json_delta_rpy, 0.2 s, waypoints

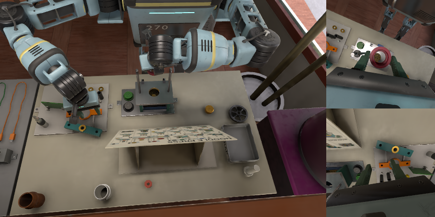R 464 -336 144, 0 0 -100, 18 -98 0, 54. L 327 -76 246, -42 -7 -90, -18 98 0, 58. Base. Camera 808 -98 866, -44 6 -90, 7 100 4

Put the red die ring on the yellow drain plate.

{"right": {"position": {"x": -0.4, "y": 0.7, "z": -0.4}}, "left": {"position": {"x": 18.3, "y": -2.2, "z": -86.2}, "rotation": {"roll": 0.1, "pitch": -0.4, "yaw": 0.6}, "grip": 0.44}, "base": {"forward": -0.1, "left": 0.0, "turn_left": 0.0}}
